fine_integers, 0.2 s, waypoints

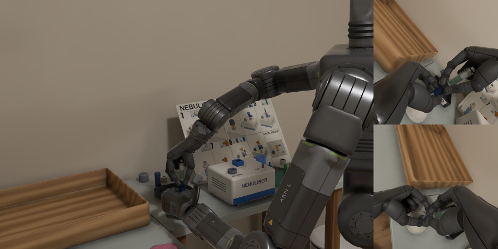R 481 -65 109, -3 1 -100, 99 16 -2, 7, tips 20 35 124, 24 54 125, 7 60 125, -10 43 56, -22 41 51. L 482 -61 78, 15 -98 -9, -99 -15 0, 12, tips 11 -32 124, 17 -59 125, 3 -59 125, -10 -43 56, -22 -42 51. Base. Camera -38 1088 600, 38 -89 -25, -92 -38 -5
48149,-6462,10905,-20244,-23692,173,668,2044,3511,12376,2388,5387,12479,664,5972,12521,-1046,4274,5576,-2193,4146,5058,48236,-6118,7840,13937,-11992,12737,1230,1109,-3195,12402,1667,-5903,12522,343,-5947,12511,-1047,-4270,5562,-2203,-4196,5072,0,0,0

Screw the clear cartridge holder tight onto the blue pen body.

48138,-6505,10909,-20213,-23693,182,0,1944,4212,12176,2288,5087,12379,564,5472,12321,-1069,4279,5562,-2136,4103,5097,48193,-5956,7267,14034,-12036,12682,33,809,-5995,11302,2067,-4003,11822,543,-4747,11911,-1073,-4262,5555,-2127,-4112,5136,0,2,0
